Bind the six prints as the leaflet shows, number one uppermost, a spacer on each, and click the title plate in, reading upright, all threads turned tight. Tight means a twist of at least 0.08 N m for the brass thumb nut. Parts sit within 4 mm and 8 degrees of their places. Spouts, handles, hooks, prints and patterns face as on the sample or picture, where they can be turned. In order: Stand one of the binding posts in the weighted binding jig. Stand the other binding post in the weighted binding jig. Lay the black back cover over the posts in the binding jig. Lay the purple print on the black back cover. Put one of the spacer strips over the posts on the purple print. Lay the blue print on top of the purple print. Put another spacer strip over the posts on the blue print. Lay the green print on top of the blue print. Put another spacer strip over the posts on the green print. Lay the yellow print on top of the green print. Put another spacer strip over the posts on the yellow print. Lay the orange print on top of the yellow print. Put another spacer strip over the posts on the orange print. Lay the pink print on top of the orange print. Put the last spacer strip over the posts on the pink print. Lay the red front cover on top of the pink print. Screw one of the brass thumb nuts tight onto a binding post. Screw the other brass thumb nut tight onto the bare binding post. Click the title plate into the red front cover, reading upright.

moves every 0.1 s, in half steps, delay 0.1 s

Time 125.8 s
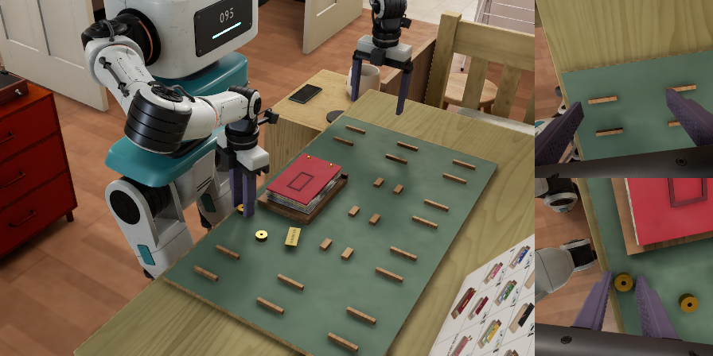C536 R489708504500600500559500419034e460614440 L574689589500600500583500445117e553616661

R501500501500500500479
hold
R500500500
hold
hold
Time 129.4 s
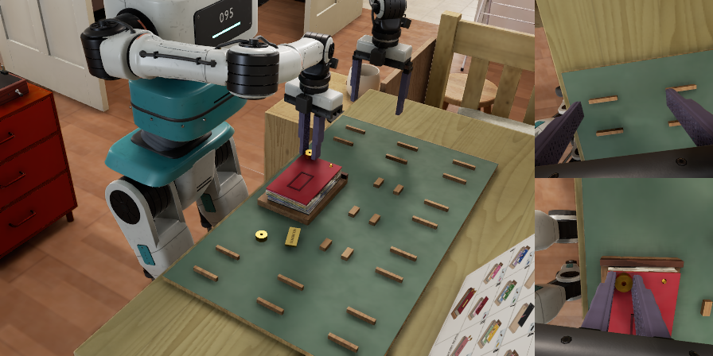C536 R528695540501600500576499435023e495609474 L574689589500600500583500445117e553616661

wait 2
R499512499501550501500
R499512499501598501500e502496504
R499512499500616500500
R499510499500618500500
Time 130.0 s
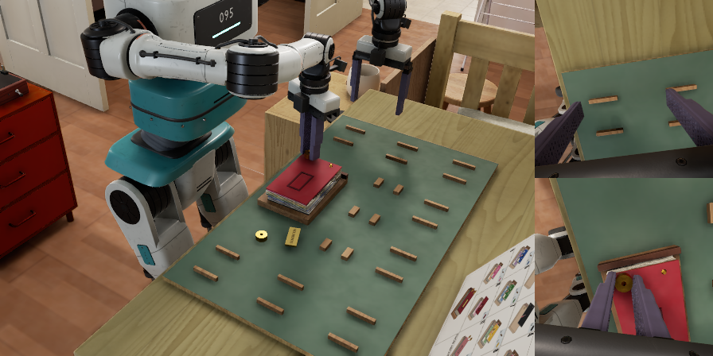C536 R528695540500600500539500408023e495608475 L574689589500600500583500445117e553616661

R499510499501618501500
R499510499501618501500
R497510500501618501500
R497510500500618500500e502490507
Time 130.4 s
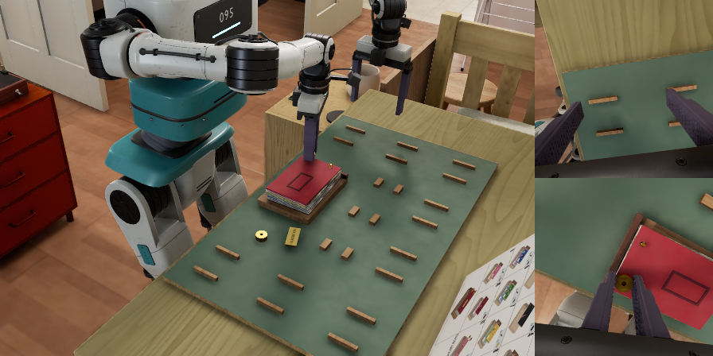C536 R528695539500600500453500412023e495607475 L574689589500600500583500445117e553616661

R497510500500618500500
R499510501501618501500
R500510500501618501500
R501504501501616499500
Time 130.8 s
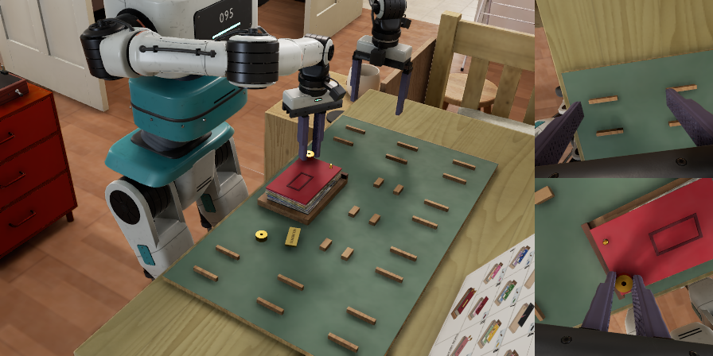C536 R528696539499600500402499481023e495605476 L574689589500600500583500445117e553616661

R501506501501616499500
R501506501501618499500e500486506
R503504503501618499500
R501504501499618499500
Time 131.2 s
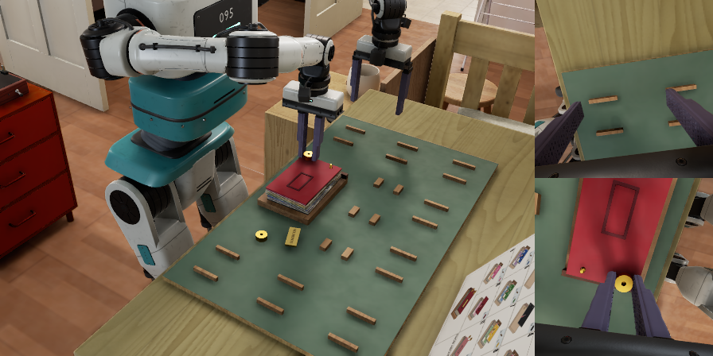C536 R527696539499600500423500564023e495602477 L574688589500600500583500445117e553616661

R503506500499618499500
R503506500501616499500
R503506500501616499500
R503506500500618497500e499480510
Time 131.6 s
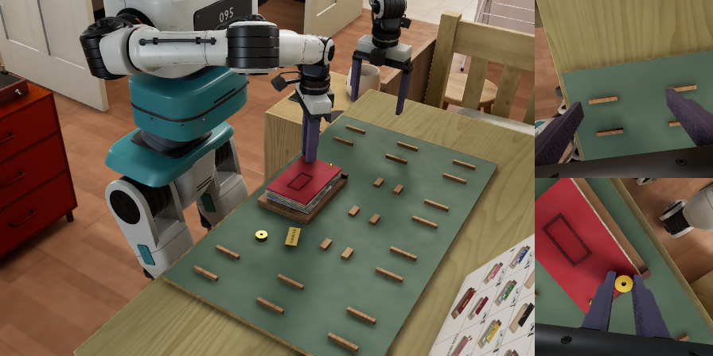C536 R527696539499600500500500600023e495600478 L574688589500600500583500445117e553616661

R501504501499618499500
R501504501500618500500
R503506500501618499500
R503504500501616499500
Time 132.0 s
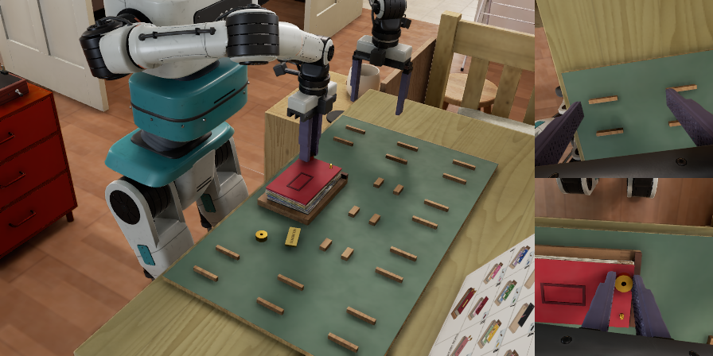C536 R527696539500600500578500562023e495595480 L574689589500600500583500445117e553616661

R504504501500616500500e500476518
R504506501500610500500
R503506500500568497500
R503504500500524497500
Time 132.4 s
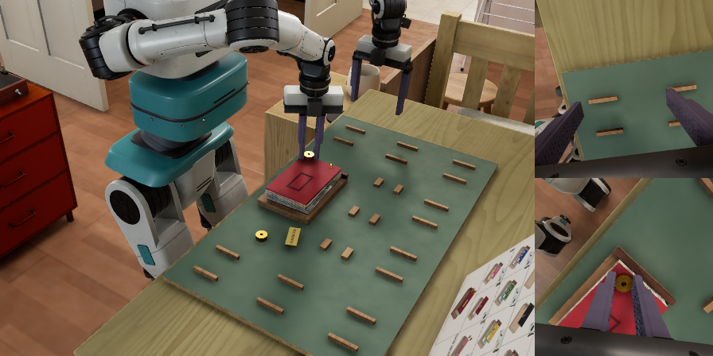C536 R527696540499600500599501487023e495591483 L574688589500600500583500445117e553616661

hold
hold
R503506500501500499510
R503506500501500499509
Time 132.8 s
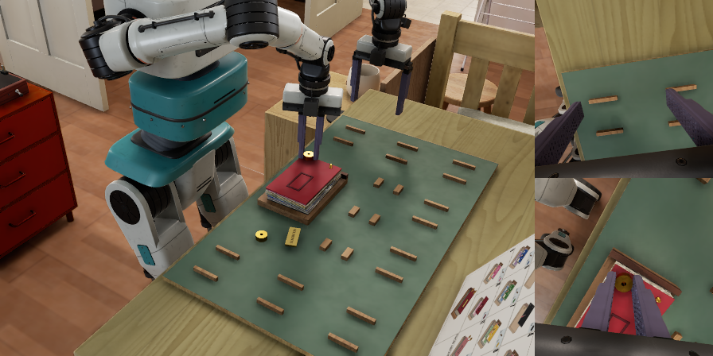C536 R527696540499600500598501482023e495591483 L574688589500600500583500445117e553616661

hold
hold
R500500500499492499500
R500496500499450499500
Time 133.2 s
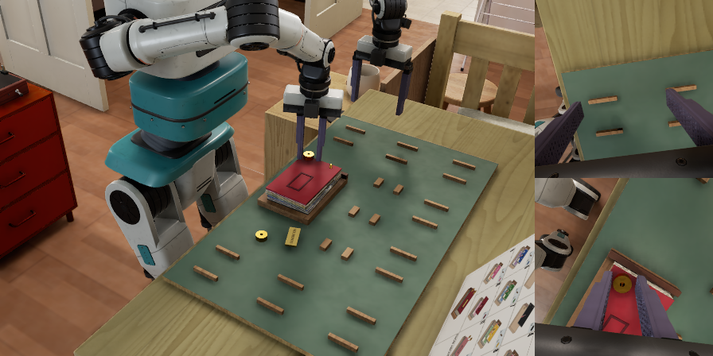C536 R528696540500600500599500484032e495591484 L574689589500600500583500445117e553616661

R500496500500408500500
R499498499500388500500
R500498500500384500500
R500500500500384500500
